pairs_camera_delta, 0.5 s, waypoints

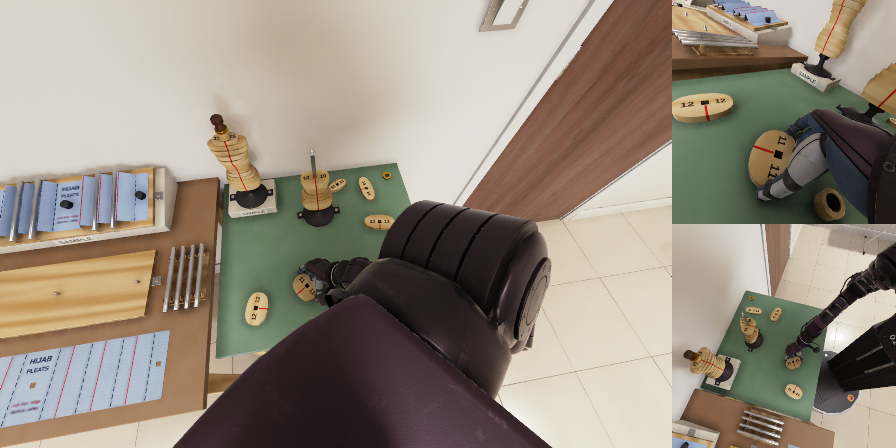R -76 164 732, -34 66 67, -58 -71 40, 50, tips 13 -4 105, 13 81 106, 5 37 60, -8 33 53, -17 33 48. Base. Head -49 61. Camera 731, 0 -49 -87

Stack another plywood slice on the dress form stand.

position x=-2 y=-13 z=-16 rotation rx=+0.0 ry=-0.3 rz=-0.4 grip=-15 thumb thumb_x=+1 thumb_y=+17 thumb_z=+2 index index_x=+1 index_y=-17 index_z=+1 middle middle_x=+0 middle_y=+0 middle_z=-5 ring ring_x=+0 ring_y=+0 ring_z=-2 little little_x=+0 little_y=+0 little_z=-3 | base forward=+0 left=+0 turn_left=+0.0 | head pan=+0.1 tilt=+0.0
